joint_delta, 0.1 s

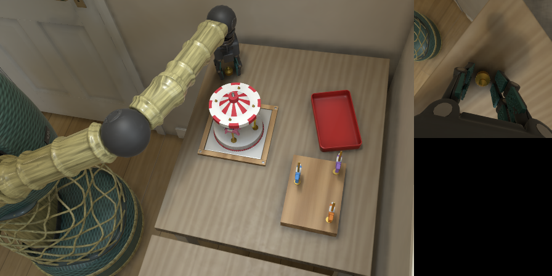R joints 112 5 66 73 119 77 -36, 825 155 22, -1 1 -100, 100 9 -1, 46. Torso joints 471. Camera 817 -785 1177, -7 51 -86, 98 -11 -15

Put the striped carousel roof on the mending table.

R503500502499502504499500
